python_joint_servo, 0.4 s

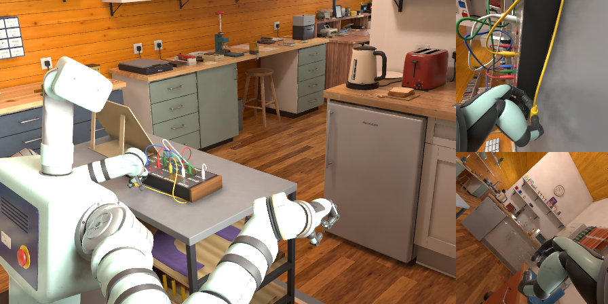R joints -47 71 72 132 90 -48 35, 389 -459 251, 50 0 -87, 87 0 50, 12, tips 14 22 90, 14 56 91, 6 37 62. L joints 33 56 -19 104 47 -115 66, 529 463 25, -15 61 -78, -96 -27 -2, 2, tips 15 -28 89, 17 -48 91, 5 -37 58. Torso joints 190. Base. Camera -330 -948 748, 64 68 -35, 72 -70 -4
right.servo_j([-0.817, 1.241, 1.255, 2.300, 1.564, -0.831, 0.618])
right.gripper.move(0.012)
right.move_thumb(0.014, 0.022, 0.090)
right.move_index(0.014, 0.056, 0.091)
right.move_middle(0.006, 0.037, 0.062)
left.servo_j([0.571, 0.984, -0.330, 1.814, 0.816, -2.015, 1.147])
left.gripper.move(0.002)
left.move_thumb(0.015, -0.028, 0.089)
left.move_index(0.017, -0.048, 0.091)
left.move_middle(0.005, -0.037, 0.058)
torso.move(0.190)
base.move(0.000, 0.000, 0.000)

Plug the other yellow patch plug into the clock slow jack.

right.servo_j([-0.816, 1.241, 1.247, 2.300, 1.558, -0.828, 0.619])
right.gripper.move(0.013)
right.move_middle(0.005, 0.036, 0.061)
left.servo_j([0.642, 0.931, -0.139, 1.844, 1.082, -2.265, 1.308])
left.gripper.move(0.001)
left.move_thumb(0.016, -0.037, 0.085)
left.move_index(0.017, -0.039, 0.086)
left.move_middle(0.005, -0.037, 0.055)
torso.move(0.191)
